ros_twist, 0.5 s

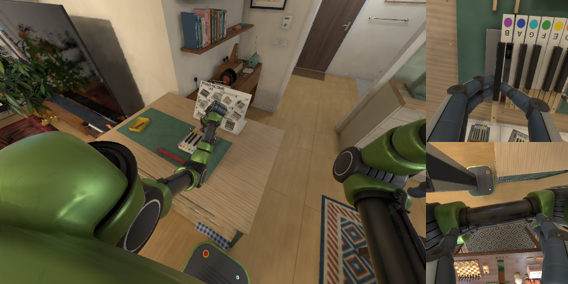R 270 -206 1447, 0 0 -100, 100 0 0, 126, tips 0 -75 146, 12 74 147, -12 74 147. L 641 383 1002, -2 -6 -100, -1 100 -6, 6, tips 0 12 144, 12 -11 146, -12 -11 146. Base. Head 30 48. Camera 104 41 1663, 58 33 -75, 50 -87 0

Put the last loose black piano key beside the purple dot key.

right_twist: {linear: {x: 0.000, y: 0.000, z: 0.000}, angular: {x: 0.00, y: 0.00, z: 0.00}}
right_gripper: {position: 0.126}
right_thumb: {thumb_x: 0.000, thumb_y: 0.000, thumb_z: 0.000}
right_index: {index_x: 0.000, index_y: 0.000, index_z: 0.000}
right_middle: {middle_x: 0.000, middle_y: 0.000, middle_z: 0.000}
left_twist: {linear: {x: -0.002, y: 0.021, z: -0.024}, angular: {x: -0.01, y: 0.01, z: 0.01}}
left_gripper: {position: 0.000}
left_thumb: {thumb_x: 0.000, thumb_y: 0.000, thumb_z: 0.000}
left_index: {index_x: 0.000, index_y: 0.000, index_z: 0.000}
left_middle: {middle_x: 0.000, middle_y: 0.000, middle_z: 0.000}
cmd_vel: {linear: {x: 0.000, y: 0.000}, angular: {z: 0.000}}
head: {pan: 0.00, tilt: 0.00}
